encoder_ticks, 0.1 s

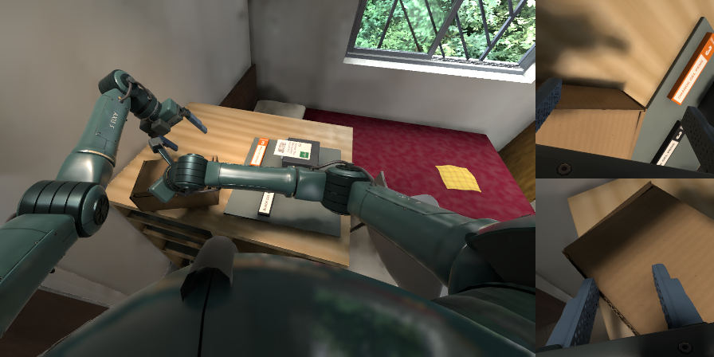R joints 56 0 -77 81 -152 51 32, 506 194 101, 51 58 -64, 77 -64 4, 50. L joints 62 5 -16 42 -135 91 9, 651 121 130, 11 -48 -87, -5 -88 48, 110. Torso joints 397. Base. Head -12 50. Camera 104 -16 540, 63 -13 -77, -21 -98 0
2680,2053,1166,2972,316,2630,2416,50,2758,2106,1865,2522,510,3087,2148,110,397,0,0,2048,1912,2618

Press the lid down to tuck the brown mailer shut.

2663,2048,1169,2953,309,2615,2429,50,2768,2105,1864,2514,512,3090,2149,110,397,0,0,2048,1912,2618
